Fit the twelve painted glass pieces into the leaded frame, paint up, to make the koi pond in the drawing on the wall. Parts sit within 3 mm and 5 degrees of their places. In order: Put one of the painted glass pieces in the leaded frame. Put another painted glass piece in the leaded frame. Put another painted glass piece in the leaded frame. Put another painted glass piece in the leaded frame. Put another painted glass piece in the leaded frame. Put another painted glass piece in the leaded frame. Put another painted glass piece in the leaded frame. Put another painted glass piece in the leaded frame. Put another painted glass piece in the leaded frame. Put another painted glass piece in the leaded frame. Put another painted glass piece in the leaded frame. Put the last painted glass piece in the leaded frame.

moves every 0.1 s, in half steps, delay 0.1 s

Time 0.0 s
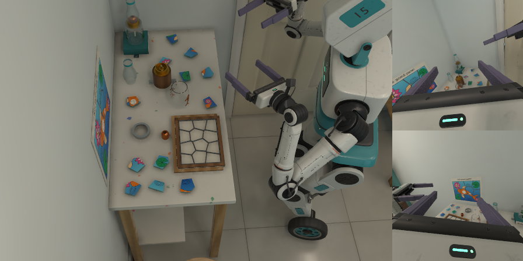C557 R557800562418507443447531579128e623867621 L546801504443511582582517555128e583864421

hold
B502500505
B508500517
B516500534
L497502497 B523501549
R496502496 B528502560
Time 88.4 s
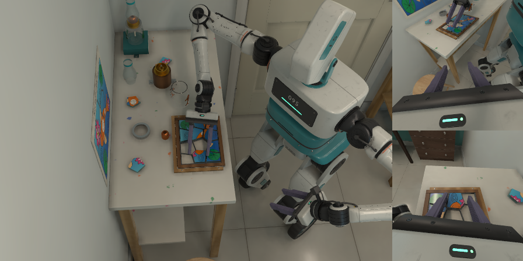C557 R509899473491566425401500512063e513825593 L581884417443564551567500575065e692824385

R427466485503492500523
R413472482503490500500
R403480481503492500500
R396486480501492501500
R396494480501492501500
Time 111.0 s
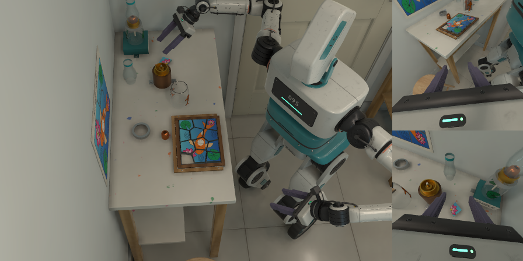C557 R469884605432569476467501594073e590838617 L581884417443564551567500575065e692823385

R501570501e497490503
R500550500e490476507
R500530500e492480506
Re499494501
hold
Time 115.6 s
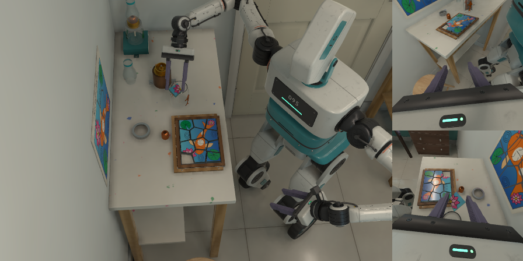C557 R486868528492570429401500511054e555823619 L581884417443564551567500575065e692823385

R524504391499464499500
R524508394500464500500
R523514399499464501500
R522518403499464501500
R520522407500462500500
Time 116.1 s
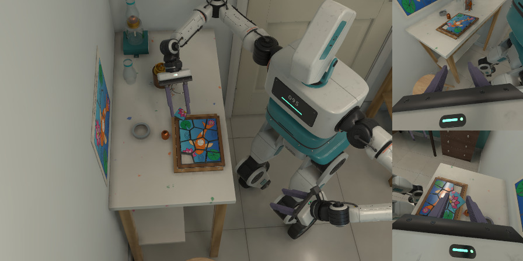C557 R492870499517569430403500476054e529822607 L581884417443564551567500575065e692823385

R521526413500462500500
R518532421499464501500
R517538431499464501500e438506413
R513544441500462500500
R511552450500464500500
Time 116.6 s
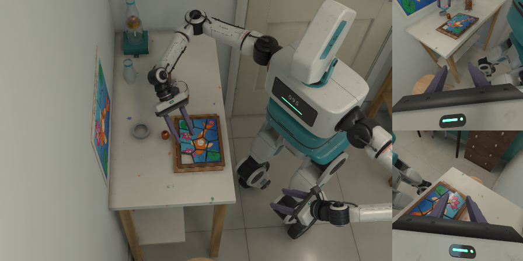C557 R497879477541569441418500443054e507824584 L581884417443564551567500575065e692823385

R510564463500470500500
R506572476499478501500
R504566487500488503500
R501550496
R499530499
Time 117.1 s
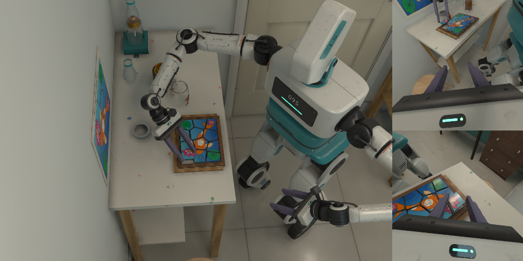C557 R499896469553569452433500426054e499831565 L581884417443564551567500575065e692823385

hold
hold
hold
hold
R500506503
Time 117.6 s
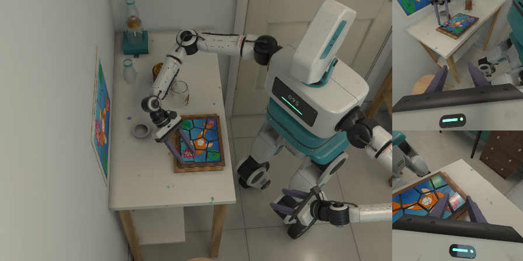C557 R499899469553570451432500426054e499832565 L581884417443564551567500575065e692823385

R500512503499502499500
R499514501
R500510500
R501508499e495492493
Re499494499
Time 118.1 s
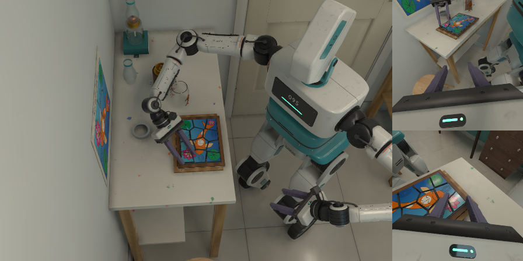C557 R499902469553569450432500427054e499833565 L581884417443564551567500575065e692823385

hold
hold
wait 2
R500502500500500500510
R500500500500500500509
R500500500
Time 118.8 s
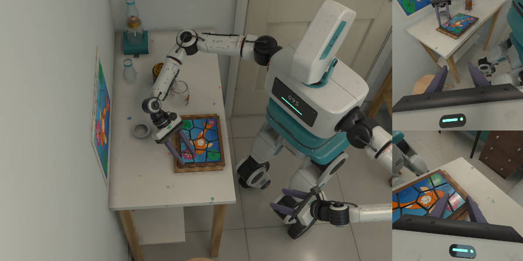C557 R499902469553569450432500427054e499833565 L581884417443564551567500575065e692823385

hold
R499490501
R497472503
R489448509
R475428521
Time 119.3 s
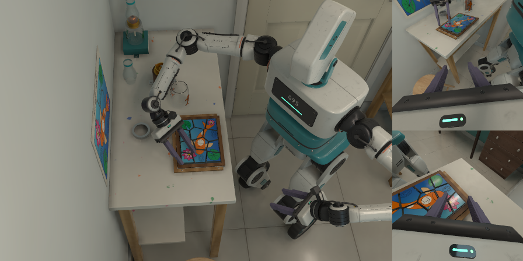C557 R498899470553569451432500427063e499832565 L581884417443564551567500575065e692823385

R463416534500500500540
R454416544500500500540
R449426546500498500540
R452442543501498499540
R463464534501500499540
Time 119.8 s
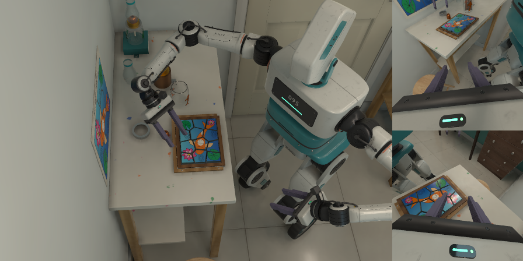C557 R488878479552569450432499427076e500825570 L581884417443564551567500575065e692823385

R477490522500500500531
R486504512
hold
hold
hold
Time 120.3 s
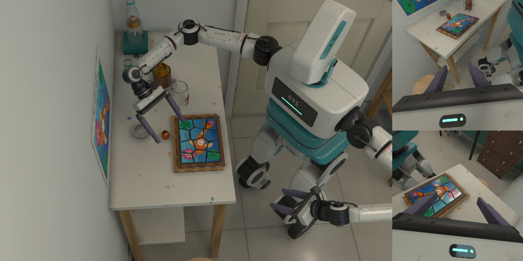C557 R482874485553569451432500427128e500824571 L581884417443564551567500575065e692823385

hold
hold
hold
hold
hold
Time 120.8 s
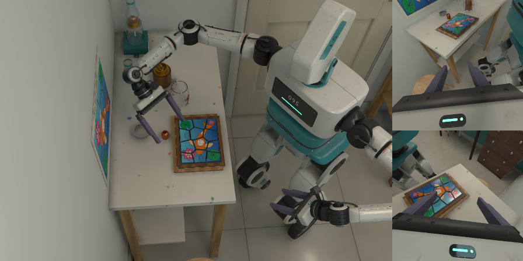C557 R482874485553569451432500427128e500824570 L581884417443564551567500575065e692823385

hold
hold
hold
hold
hold
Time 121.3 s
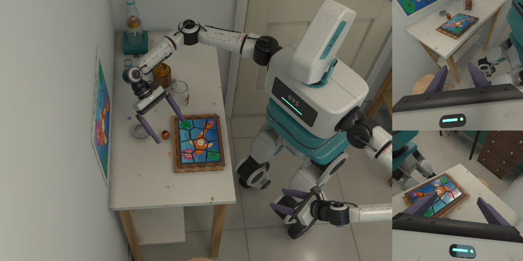C557 R482874485553569451432500427128e500824570 L581884417443564551567500575065e692823385

done
